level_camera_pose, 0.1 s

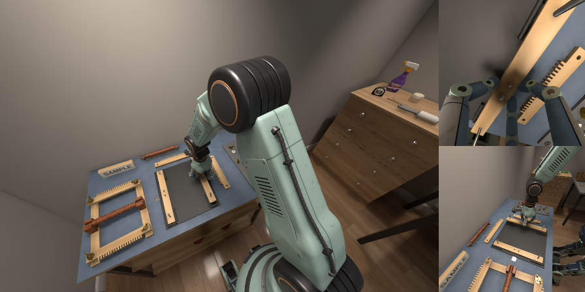R -77 661 406, 1 100 5, 91 -3 42, 31, tips 0 -31 147, 14 10 146, -19 11 145. Base. Camera 710, 0 74 67, 100 0 0
R481665352501600505591497542031t500500500i500500500m500500500 B500500500

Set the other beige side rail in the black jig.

R481667352501600504591497542016t500509498i495495496m504498498
